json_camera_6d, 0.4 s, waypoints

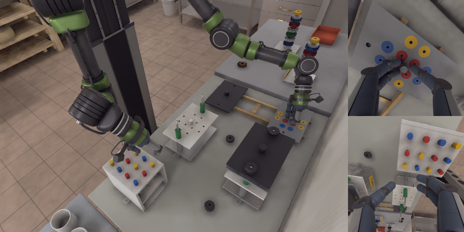R -84 104 676, 23 50 83, -91 -21 37, 44, tips 0 -31 145, 12 30 147, -12 30 147. L 524 10 967, 9 68 73, -17 73 -66, 22, tips 0 20 146, 12 -19 147, -12 -19 147. Base. Camera 800, -9 -68 -73
{"right": {"position": [-0.084, 0.104, 0.676], "rotation": [-0.358, 0.841, -0.406, -0.905, -0.206, 0.371], "gripper": 0.044, "thumb": [0.000, -0.031, 0.145], "index": [0.012, 0.030, 0.147], "middle": [-0.012, 0.030, 0.147]}, "left": {"position": [0.524, 0.010, 0.967], "rotation": [0.982, 0.061, -0.179, -0.166, 0.732, -0.661], "gripper": 0.022, "thumb": [0.000, 0.020, 0.146], "index": [0.012, -0.019, 0.147], "middle": [-0.012, -0.019, 0.147]}, "base": [0.000, 0.000, 0.000]}

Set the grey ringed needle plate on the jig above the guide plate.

{"right": {"position": [-0.083, 0.104, 0.676], "rotation": [-0.358, 0.841, -0.406, -0.905, -0.207, 0.371], "gripper": 0.044, "thumb": [0.000, -0.031, 0.145], "index": [0.012, 0.030, 0.147], "middle": [-0.012, 0.030, 0.147]}, "left": {"position": [0.523, 0.011, 0.968], "rotation": [0.982, 0.062, -0.179, -0.166, 0.733, -0.659], "gripper": 0.004, "thumb": [0.000, 0.007, 0.142], "index": [0.012, -0.010, 0.144], "middle": [-0.012, -0.009, 0.144]}, "base": [0.000, 0.000, 0.000]}
